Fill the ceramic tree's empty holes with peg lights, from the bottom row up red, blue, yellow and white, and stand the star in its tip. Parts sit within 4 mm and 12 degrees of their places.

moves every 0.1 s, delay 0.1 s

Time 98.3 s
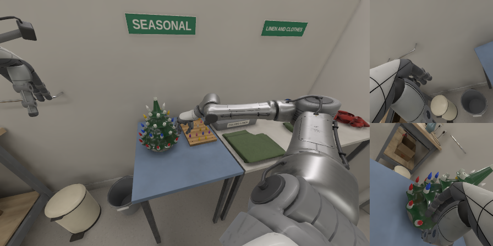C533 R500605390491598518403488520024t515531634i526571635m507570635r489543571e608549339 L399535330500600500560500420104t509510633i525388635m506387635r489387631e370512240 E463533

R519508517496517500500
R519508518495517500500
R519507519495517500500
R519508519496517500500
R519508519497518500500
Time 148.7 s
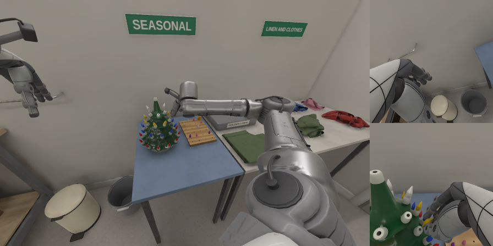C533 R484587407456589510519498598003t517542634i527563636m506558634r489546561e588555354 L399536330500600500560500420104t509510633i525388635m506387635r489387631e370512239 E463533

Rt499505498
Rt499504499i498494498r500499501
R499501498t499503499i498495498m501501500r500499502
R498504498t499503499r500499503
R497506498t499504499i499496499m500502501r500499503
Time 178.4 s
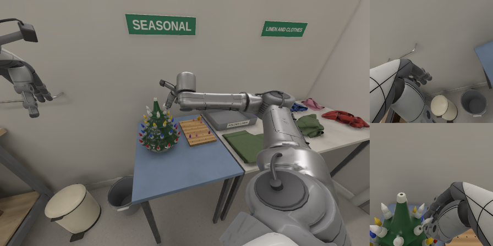C533 R478573405455588515508487599003t517541634i526563635m507557635r489546560e585550355 L399536330500600500560500420104t509510633i525388635m506387635r489387631e370512240 E463533

Rt499505498
Rt499505498
R500499499t499506498
R500499500t500508498i499492497
Rt500509497m500499500
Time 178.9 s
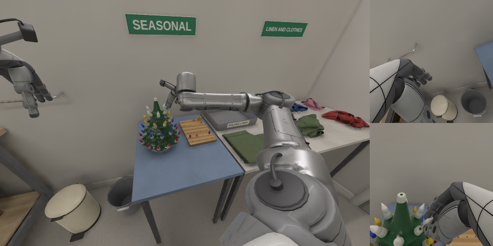C533 R478573405455588515508487599004t517541634i526564636m507558634r489546560e585550355 L399536330500600500560500420104t509510633i525388635m506387635r489387631e370512240 E463533

Rt500509497i498491497
Rt500509497
Rt500509497
R500500498t500508498
R499503498t499508498
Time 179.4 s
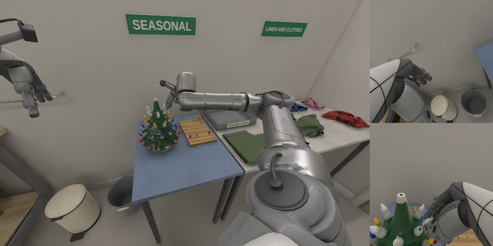C533 R478573406455588515508487599003t517541634i526564635m507557634r489546560e585550355 L399536330500600500560500420104t509510633i525388635m506387635r489387631e370512240 E463533

R497506498t499508498i498492497m500501500
R496507499t499507498i499493498
R497506499t499506498i499494498m500502501
R497505499t499505498i499495498r500500501
R498503499t499504499
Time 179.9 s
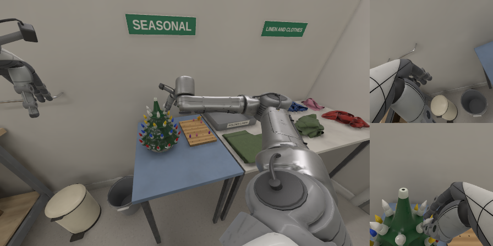C533 R477577406455588515508487599004t517541634i526564636m507558635r489546560e584552355 L399536330500600500560500420104t509510633i525388635m506387635r489387631e370512240 E463533

Rt499503499i499496498r500499502
Rt499505498i499494498
Rt499506498m500499500
Rt500507497i499493498r500501499
R499500498t500510497i498492498m500498499
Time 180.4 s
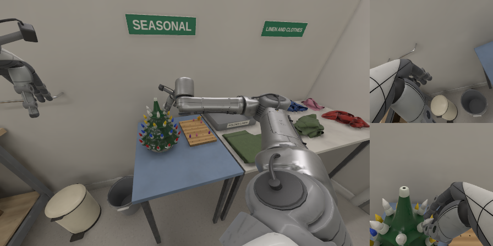C533 R476578406455588515508487599004t517541634i526563635m507558635r489545562e584553356 L399536330500600500560500420104t509510633i525388635m506387635r489387631e370512240 E463533

R498503499t500510497
R498504499t500505499i499496499m500499500
R498502499t500499500i500500499m500501500r500499501
hold
Rt500499500i500501500m500502500
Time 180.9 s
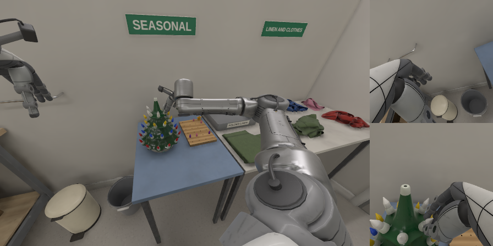C533 R475579406455588515508487599005t517540634i526564635m507558635r489546561e583554356 L399536330500600500560500420104t509510633i525388635m506387635r489387631e370512240 E463533

Rt500499500i500501500
Rt500499500i500502500m500502501
R501496498t499495500i500505500m500506501
R503491497t499492500i500507500m500510500r500499504
R508483497500500499500t499494500i500505500m500509500r500499506e504488498
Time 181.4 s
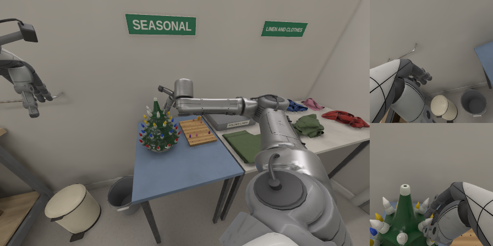C533 R476579406455588515508487599013t516536634i526568635m507563635r489546562e583554356 L399536330500600500560500420104t509510633i525388635m506387635r489387631e370512240 E463533

R515474498i500501500r500498507e508482495
R523479503499499497500t500499500r500499505e513483492
R531497512499497493500r500499503e518486489
R535512520498497491500r500500502
R536519522498497490500
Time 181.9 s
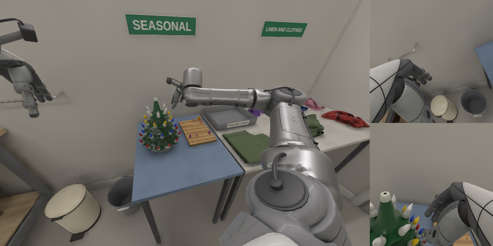C533 R488573410461591513505488599022t515532634i526571635m507570635r489543570e590545352 L399536330500600500560500420104t509510633i525388635m506387635r489387631e370512240 E463533

R533521521498497490500
R530519519499497490500
R524514515499497492500
R516509508499498495500
R508505503
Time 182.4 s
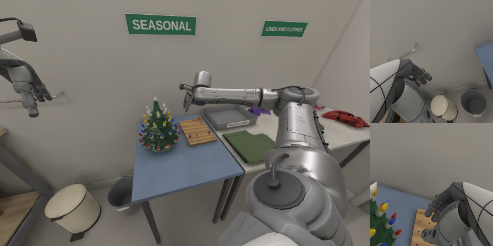C533 R504583420476597507497492600022t515532634i526570635m507570635r489543571e596543347 L399536330500600500560500420104t509510633i525388635m506387635r489387631e370512239 E463533

R503501501501500499500
hold
hold
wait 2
B501500500
B507498500
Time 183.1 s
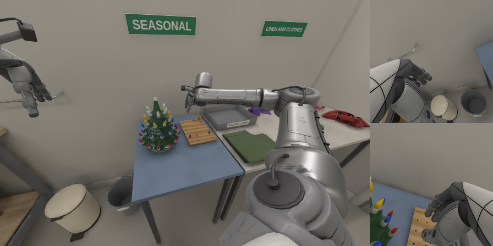C533 R506584421478597508497492600022t515532634i526570635m507570635r489543571e597543347 L399536330500600500560500420104t509510633i525388635m506387635r489387631e370512240 E463533

B518494500
B526491500
B525492500
B515495500
hold
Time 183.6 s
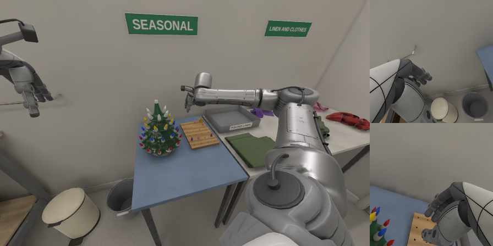C533 R506585421478597507497492600022t515532634i526570635m507570635r489543571e597544347 L399536331500600499560499420104t509510633i525388635m506387635r489387631e370512239 E463533

hold
hold
hold
hold
hold
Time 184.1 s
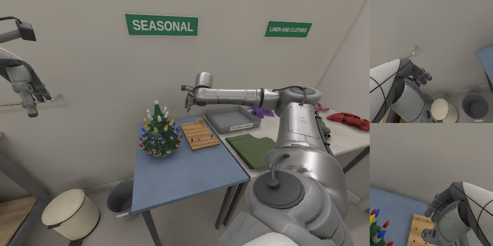C533 R506584421478597508497491600023t515532634i526570635m507570635r489543571e596544348 L399535330500600500560500420104t509510633i525388635m506387635r489387631e370512241 E463533

hold
hold
hold
R500499499
R502503504500499499500
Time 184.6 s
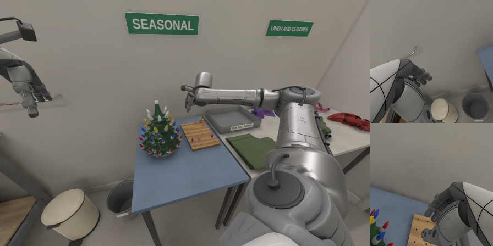C533 R506584421478597508497491600023t515532634i526570635m507570635r489543571e597543347 L399536330500600500560500420104t509510633i525388635m506387635r489387631e370512240 E463533

R506507508499499498500
R513513515499498496500
R520519522499497494500
R523524527499496493500
R524527531499496493500
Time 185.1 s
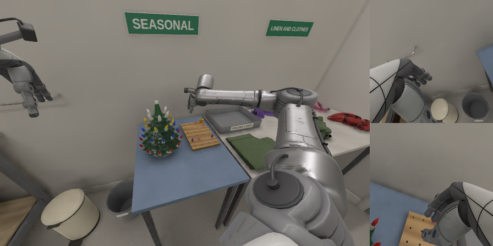C533 R512590428483598505493494600023t515532634i526570635m507570635r489543571e596545348 L399536330500600500560500420104t509510633i525388635m506387635r489387631e370512240 E463533

R524526533499496493500
R524526534499496493500
R523524536499496494500
R520523538500496496500
R519522539501497497500
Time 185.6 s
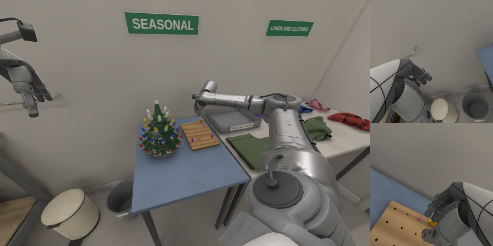C533 R526606447496600500484499599023t515532634i526570635m507570635r489543571e590553352 L399536330500600500560500420104t509510633i525388635m506387635r489387631e370512239 E463533

R518522539501497497500e466517516
R515522534501497498500
R511522527501498499500
R507519516501499499500
R503513506
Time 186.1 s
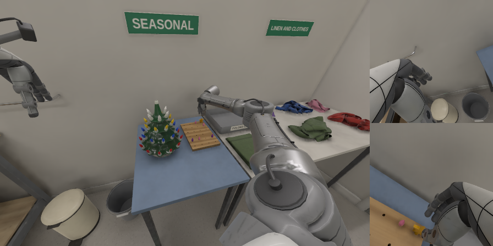C533 R535619466499600499478501598023t515532634i526570635m507570635r489543571e574562359 L399536330500600500560500420104t509510633i525388635m506387635r489387631e370512239 E463533

R501505500
R500500498
hold
hold
R499504498500498500500
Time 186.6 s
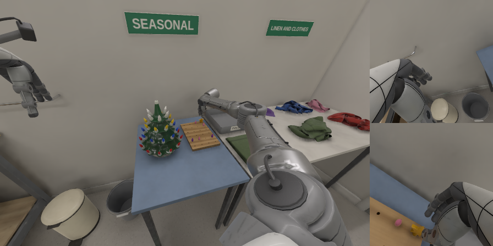C533 R536623469500600500478500597023t515532634i526570635m507570635r489543571e571564360 L399536330500600500560500420104t509510633i525388635m506387635r489387631e370512239 E463533

R500510498501496500500t500501500i499499500m500498500
R500516498501496500500t501504500i499495500m500495500
R500518498500497500500m500495500
R499516498t501504500i500495500m500495500
R499511498t500503500i500495500m500495500
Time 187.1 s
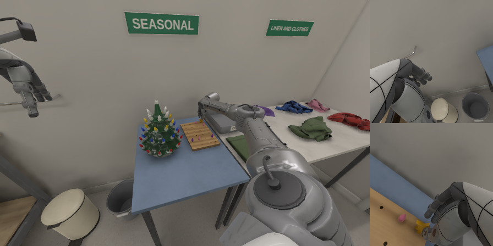C533 R536630469500600500472500596016t516535634i525567635m507566635r489543571e569568360 L399536330500600500560500420104t509510633i525388635m506387635r489387631e370512239 E463533

R499505497t500503500i500495500m500495500
Rt500503501i500495500m500495500
Rt500503501i500495500m500495500
Rt500499500i500495500m500495500
R500499498t501505498i500498499m500498498
